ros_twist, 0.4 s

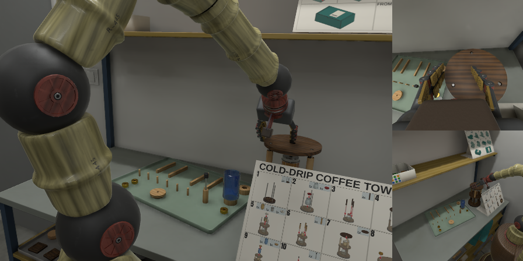R 584 -308 1118, 71 -14 -69, -23 -97 -4, 74. Base. Camera -361 -225 1397, 94 17 -28, 19 -98 2

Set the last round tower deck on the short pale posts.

twist: {linear: {x: -0.001, y: 0.001, z: -0.017}, angular: {x: 0.00, y: 0.00, z: 0.00}}
gripper: {position: 0.066}
cmd_vel: {linear: {x: 0.000, y: 0.000}, angular: {z: 0.000}}
